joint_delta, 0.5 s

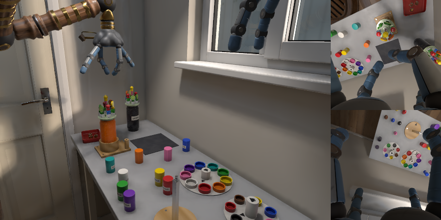R joints 19 88 -83 105 90 -98 -3, 585 64 527, 0 0 -100, 0 100 0, 195, tips 0 -110 179, 109 0 179, 0 109 179, -109 0 179. L joints -45 -60 97 123 67 -111 -60, 193 708 396, 0 0 -100, -75 66 0, 22, tips 0 21 178, 145 0 157, 0 -21 179, -146 0 158. Torso joints 587. Base. Camera 294 -323 528, 14 94 -30, 99 -14 1

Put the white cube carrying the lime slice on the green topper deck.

done
